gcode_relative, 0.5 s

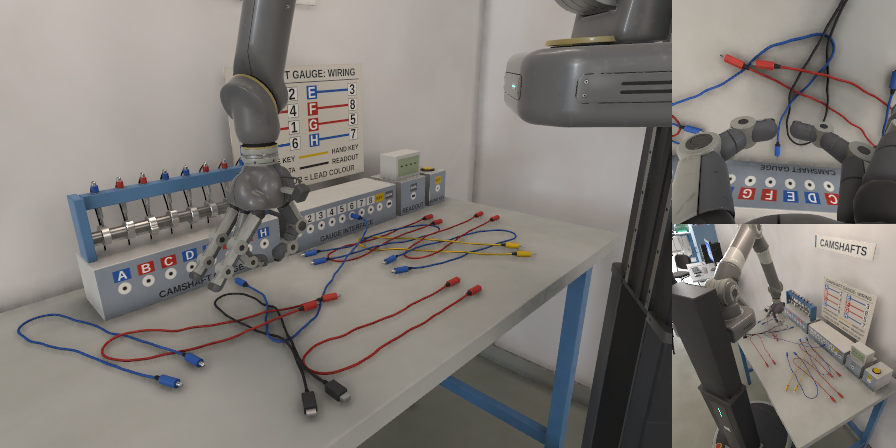R 538 28 940, 0 0 -100, 50 87 0, 13, tips 0 -20 158, 30 124 157, 0 17 160, -30 123 158. Base. Camera 230 698 1255, 25 -91 -33, -97 -25 -4

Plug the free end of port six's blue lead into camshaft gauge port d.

G91 G1 X55.8 Y-38.0 Z-9.7 A0.0 B0.0 C0.0 S13.4
M100 (base) -0.4 0.0 0.0
